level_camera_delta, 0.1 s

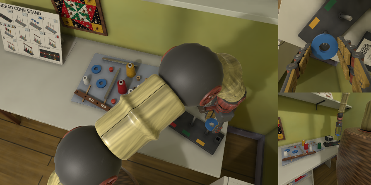R 279 939 362, 0 100 0, -14 0 99, 55. Base. Camera 1931, -4 87 49, 100 4 0

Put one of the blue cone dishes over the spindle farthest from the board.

R500510500502500501491 B500500500
